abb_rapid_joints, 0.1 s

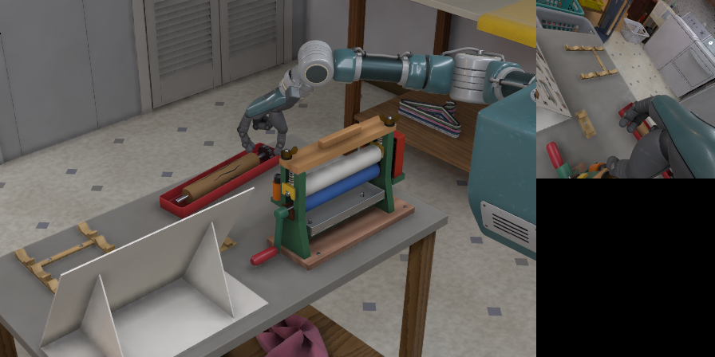R joints 73 22 -72 75 60 -62 21, 674 20 264, -1 0 -100, 86 51 -1, 44, tips 19 17 124, 24 76 125, 6 77 125, -10 40 66, -21 39 59. Torso joints 797. Base. Camera -490 1058 1116, 64 -58 -51, -67 -74 -1
MoveAbsJ [73.2,22.2,-72.3,75.0,59.8,-61.6,21.3], vmax, fine, tool0;
g_MoveTo 44.2;
Set_thumb [18.7,17.3,124.3];
Set_index [24.0,76.5,125.0];
Set_middle [6.5,76.6,125.5];
Set_ring [-9.9,40.3,65.6];
Set_little [-21.1,39.4,59.4];
Set_torso [796.8];
Set_base [0.0,0.0,0.0];

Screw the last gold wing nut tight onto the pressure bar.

MoveAbsJ [73.4,22.3,-72.1,73.8,60.2,-61.2,19.7], vmax, fine, tool0;
g_MoveTo 29.2;
Set_thumb [3.5,30.2,121.4];
Set_middle [6.4,76.5,125.4];
Set_ring [-10.0,40.4,65.6];
Set_little [-21.6,39.3,59.4];
